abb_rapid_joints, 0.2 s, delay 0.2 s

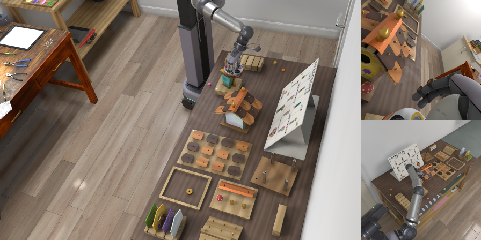R joints 131 45 23 54 -84 -88 100, 508 -522 189, 0 0 -100, -30 -95 0, 28, tips 12 19 105, 20 60 105, 5 59 106, -8 34 55. Torso joints 737. Base. Camera 1224 -1727 1527, -45 46 -77, 81 57 -13
MoveAbsJ [131.5,44.9,23.2,54.3,-83.9,-87.7,99.7], vmax, fine, tool0;
g_MoveTo 28.1;
Set_thumb [12.2,18.9,104.7];
Set_index [20.3,59.7,105.3];
Set_middle [5.1,59.5,105.7];
Set_ring [-8.4,34.0,55.1];
Set_torso [737.3];
Set_base [0.0,0.0,0.0];

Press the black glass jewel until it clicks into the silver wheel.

MoveAbsJ [129.3,44.8,23.2,53.4,-83.4,-86.3,100.1], vmax, fine, tool0;
g_MoveTo 28.2;
Set_thumb [12.3,19.5,104.8];
Set_index [20.3,59.8,105.3];
Set_middle [5.1,59.6,105.7];
Set_ring [-8.5,33.7,54.9];
Set_base [-0.1,-0.2,0.0];
